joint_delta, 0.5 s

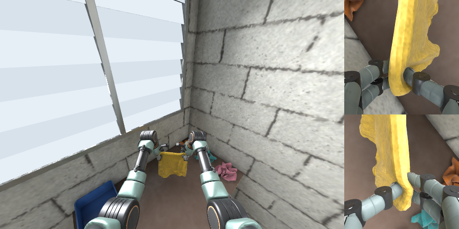R joints 43 -12 63 2 -85 7, 703 -76 284, 33 24 -91, 94 -5 33, 1, tips 0 -6 141, 12 12 146, -12 12 146. L joints 43 -14 63 -1 -85 8, 704 75 286, 34 -20 -92, -94 -4 -34, 3, tips 0 9 142, 12 -11 145, -12 -12 145. Torso joints 941. Base. Head 0 28. Camera 157 0 890, 88 0 -48, 0 -100 0

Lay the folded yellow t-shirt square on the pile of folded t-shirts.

R501501498501501499499t500521487i500478489m500479490 L502500495501502501497t500478487i500520490m500519491 B401448632 E500501
